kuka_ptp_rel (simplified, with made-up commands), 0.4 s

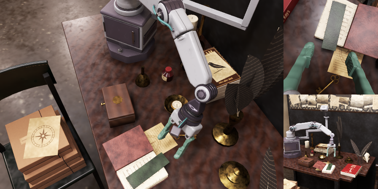R joints -51 72 49 -32 56 -85, 445 393 121, 41 -20 -89, -44 -90 -1, 64. Camera 776 460 836, -52 -27 -81, -46 89 0

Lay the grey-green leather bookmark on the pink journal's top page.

PTP_REL {A1 -0.75, A2 -4.44, A3 1.65, A4 1.10, A5 2.83, A6 -1.22}
